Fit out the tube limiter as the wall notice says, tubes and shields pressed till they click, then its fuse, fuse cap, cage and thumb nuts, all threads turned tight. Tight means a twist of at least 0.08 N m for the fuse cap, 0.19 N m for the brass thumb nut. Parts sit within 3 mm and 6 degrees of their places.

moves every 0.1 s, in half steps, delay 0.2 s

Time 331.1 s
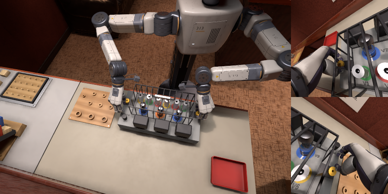C562 R457691342509600497469500405029t513528623i524573626m506572625r490540566l479539560e431636446 L559690328503600500480500598019t515469624i524436625m506434625r490458556l478458551e634623350

R520502520t503491502
R527500512t504490502
R532500499t506491501 L502500501
R532500488t508495501
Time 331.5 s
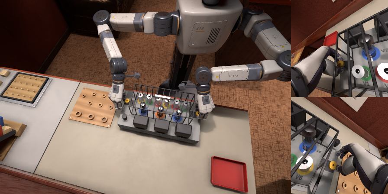C562 R458691346509600497469500405033t509524624i524573626m506572625r490540566l479539560e432637449 L559690328503600500480500598019t515469624i524436625m506434625r490458556l478458551e634623350

R525500477t509500500
R510500472t507504500
R501500468t505507500
R488500474t501508500
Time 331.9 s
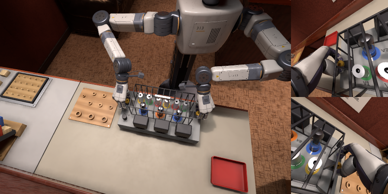C562 R463691344509600497469500405045t517513625i524573626m506572625r490540566l479539560e430635444 L560690328503600500480500598019t515469624i524436625m506434625r490458556l478458551e634623350

R480500480t498509499
R472500490t496509499
R468500499t493507499
R472502513t491503500e506512525
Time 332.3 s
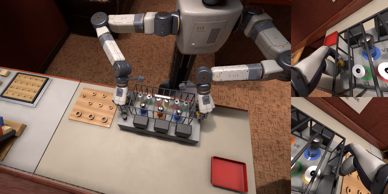C562 R461691340509600497469500405038t523520625i524573626m506572625r490540566l479539560e430635440 L560690328503600500480500598019t515469624i524436625m506434625r490458556l478458551e634623350

R479504522t491499500
R490504528t492496500
R500502530t494493501
R511502528t496491501
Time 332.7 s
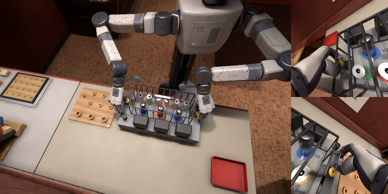C562 R457691342509600497469500405028t516530623i524573626m506572625r490540566l479539560e431636445 L560690328503600500480500598019t515469624i524436625m506434625r490458556l478458551e634622350

R520502522t499490501
R527502512t502490501
R532500501t505492501
R529500489t507495501
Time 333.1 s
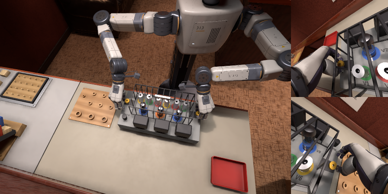C562 R458691346509600497469500405034t508523623i524573626m506572625r490540566l479539560e432637449 L559690328503600500480500598019t515469624i524436625m506434625r490458556l478458551e634622350

R525500479t509499501
R512500473t509504501
R502500471t508508500
R489500472t505511500
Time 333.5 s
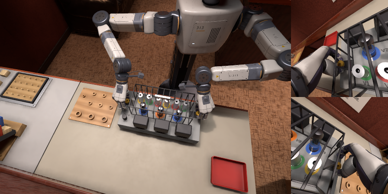C562 R463691344509600497469500405046t513511625i524573626m506572625r490540566l479539560e430636444 L560690328503600500480500598019t515469624i524436625m506434625r490458556l478458551e634622350

R480500480t501513499 Lt500491498m500506497r500499499
R470500489t497512499
R468500499t494509499
R472502511t492504499e505512521
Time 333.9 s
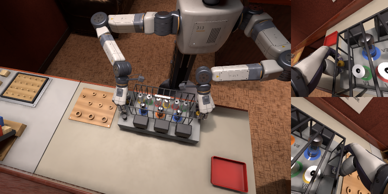C562 R462691340509600497469500405038t523520625i524573626m506572625r490540566l479539560e430635441 L560690328503600500480500598019t515469625i524436625m506435625r490457556l478458551e634622350

R479502522t492500500
R490504528t493497500
R500502530t495494501
R512502526t497492501
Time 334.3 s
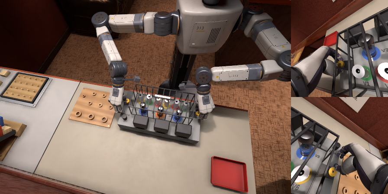C562 R457691342509600497469500405028t516530623i524573626m506572625r490540566l479539560e431637446 L560690328503600500480500598019t515470625i524436625m506435624r490457556l478458551e634623350

R520502522t499489502
R528500510t501489502
R532500501t504491501
R529500489t507494501
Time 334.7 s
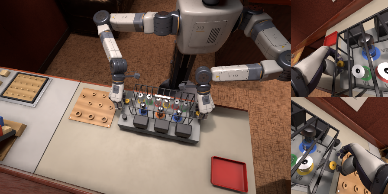C562 R458692346509600497469500405033t509524624i524573626m506572625r490540566l479539560e432637449 L559690328503600500480500598019t515470625i524436625m506435624r490457556l478458551e634623350

R524500481t509499501
R514500484t509504500
R508500490t507508500
Rt504510499
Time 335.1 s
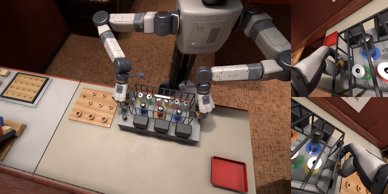C562 R463692345509600497469500405046t513511625i524573626m506572625r490540566l479539560e431636444 L560690328503600500480500598019t515469625i524436625m506435624r490457556l478458551e634622350

Rt502510499
Rt500509499
Rt498507499
Rt497506499
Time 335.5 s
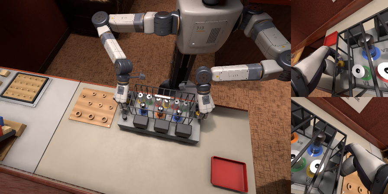C562 R464692344509600497469500405038t520519624i524573626m506572625r490540566l479539560e430636444 L560690328503600500480500598019t515470625i524436625m506435624r490457556l478458551e634622350

Rt496506499
Rt495505500
R496500492t494505500 L500502500
R494500483t494505499 L500506500502500501500
R487500476t493505499 L499512497504500499500
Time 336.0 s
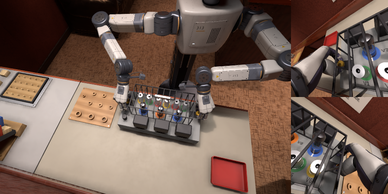C562 R464692344509600497469500405036t519522625i524573626m506572625r490540566l479539560e430636444 L560690328503600500480500598019t515470625i524436625m506435624r490457556l478458551e634623350

R479500475 L499514497
R471502485t492505499 L499512497504508499500e502498501
R467502497t491503499 L500506500502522501500
R471504509t492499499 L502504501500534500500
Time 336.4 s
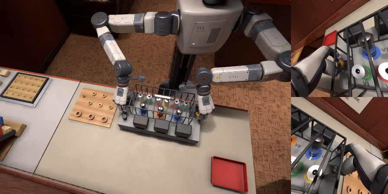C562 R462691340509600497469500405032t518525624i524573626m506572625r490540566l479539560e430635440 L560691328503600502480498598019t515470625i524436625m506435624r490457556l478458551e634623350

R477502517t494496500 L502504501500538500500
R487502523t498495500e507514532 L500504500500540500500t500489497m500504499
R497500526t501495501 L500504500500540500500
R506500524t503495501 L502504501500542500500
